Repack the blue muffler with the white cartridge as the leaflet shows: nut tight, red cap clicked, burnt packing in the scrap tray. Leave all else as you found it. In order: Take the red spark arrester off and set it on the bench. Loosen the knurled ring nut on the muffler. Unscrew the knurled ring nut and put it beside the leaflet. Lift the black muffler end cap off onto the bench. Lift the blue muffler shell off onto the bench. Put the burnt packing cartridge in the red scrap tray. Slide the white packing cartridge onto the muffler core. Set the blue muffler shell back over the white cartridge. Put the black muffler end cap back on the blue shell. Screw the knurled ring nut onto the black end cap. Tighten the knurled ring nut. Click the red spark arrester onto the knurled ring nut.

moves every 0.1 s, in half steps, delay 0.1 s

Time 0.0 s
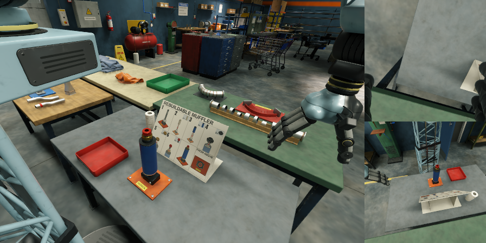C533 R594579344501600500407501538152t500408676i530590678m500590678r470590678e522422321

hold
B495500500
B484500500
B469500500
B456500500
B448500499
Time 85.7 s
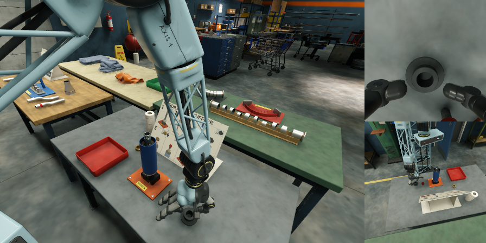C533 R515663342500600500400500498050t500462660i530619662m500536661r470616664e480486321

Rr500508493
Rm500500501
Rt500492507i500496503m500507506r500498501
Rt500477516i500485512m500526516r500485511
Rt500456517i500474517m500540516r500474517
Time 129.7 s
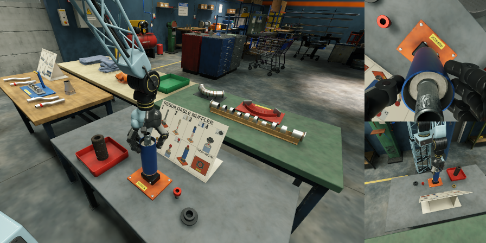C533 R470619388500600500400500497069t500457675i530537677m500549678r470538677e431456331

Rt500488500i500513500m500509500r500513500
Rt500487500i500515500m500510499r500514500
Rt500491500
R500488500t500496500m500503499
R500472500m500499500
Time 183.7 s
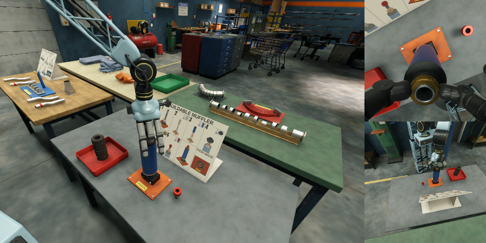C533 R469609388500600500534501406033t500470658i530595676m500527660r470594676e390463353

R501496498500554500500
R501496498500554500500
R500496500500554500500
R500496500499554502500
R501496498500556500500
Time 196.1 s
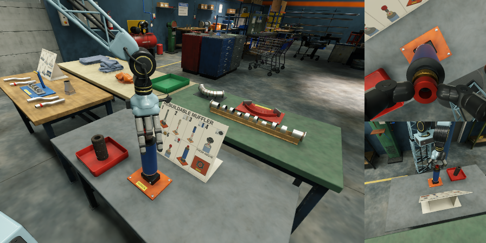C533 R469604388500600500533500406027t500474657i530597676m500524659r470595676e388461351

hold
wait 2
Rt500509496m500485493
R502494501t500500499m500499500
Rt500499500m500500501
Rm500500499
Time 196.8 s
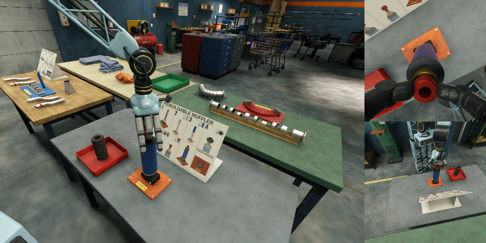C533 R469604388500600500533500406029t500473657i530597676m500525660r470595676e388461350

Rt500499500m500500499
R500496500
R498478499t500495500i500502499m500504499r500502499
R498454499t500493500i500514492m500507499r500515492
R500428500i500517490r500520488
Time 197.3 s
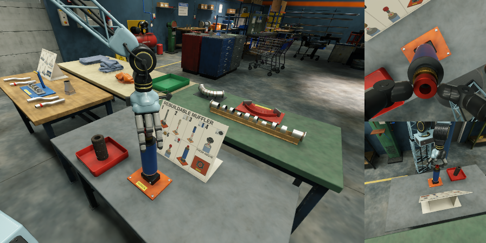C533 R469600388500600500533500406034t500470657i530598675m500528660r470596676e388459349

R500410500i500516490m500504500r500520487
R500406500t500499501i500514490r500516489
R500412500i500512491r500511492
R500436500r500507494
R500458500i500504496
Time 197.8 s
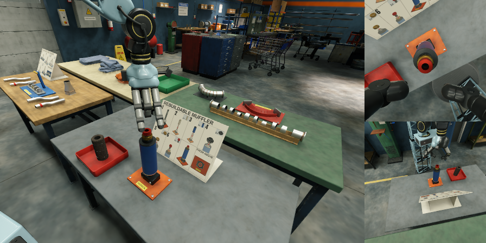C533 R469577388500600501533501406044t500465658i530621660m500533660r470623659e384451335

R500480500i500503497r500501499
Ri500504496r500505496
Ri500503497r500505496
Ri500505496r500503497
Ri500503497
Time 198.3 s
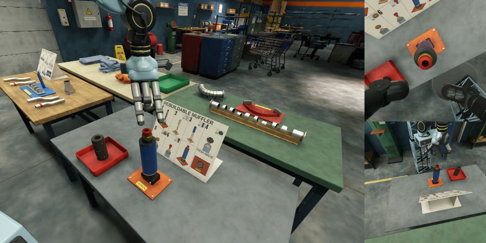C533 R469573388500600500533500406044t500465658i530621661m500533660r470625657e383449332

Ri500504496
Rr500503497
R499502502i500501499
hold
R500500500
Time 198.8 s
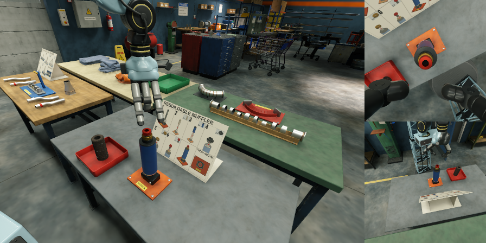C533 R469574388500600500533500406044t500465658i530625657m500533660r470622659e383450332

hold
hold
hold
hold
hold
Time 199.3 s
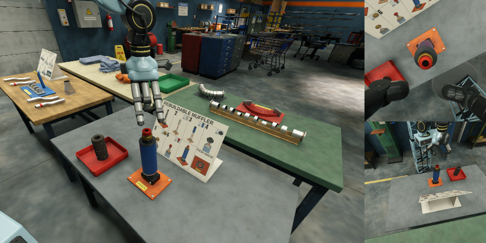C533 R469573388500600500533500406044t500465658i530625657m500533660r470622659e383450332

hold
hold
hold
hold
hold
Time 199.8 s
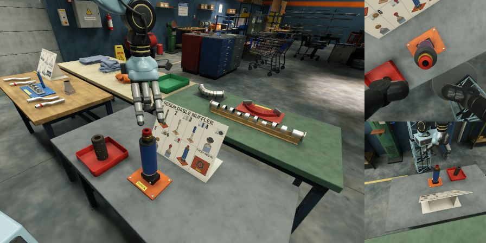C533 R469573388500600500533500406044t500465658i530625657m500533660r470622659e383450332

done
